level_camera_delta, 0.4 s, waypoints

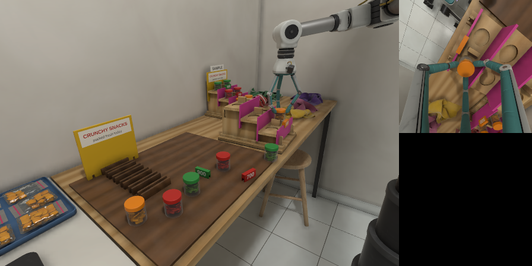R 321 246 846, -1 100 0, -81 -1 59, 39, tips 0 -25 198, 23 14 199, -22 13 199. Base. Camera 370, -2 36 93, 100 6 0

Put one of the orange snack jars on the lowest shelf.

R500510498500500499486t500515496i480488494m520487493 B500500500
